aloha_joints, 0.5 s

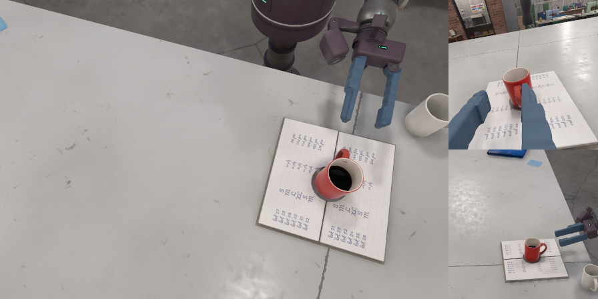R joints -101 22 -29 36 -98 17 42, 208 525 1020, 68 69 -26, 71 -70 0, 60. Torso joints 319. Camera 568 662 1573, -12 -34 -93, -89 45 -5
[-1.771, 0.381, -0.499, 0.628, -1.704, 0.288, 0.734, 0.51, 0.319]

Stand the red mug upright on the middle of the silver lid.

done
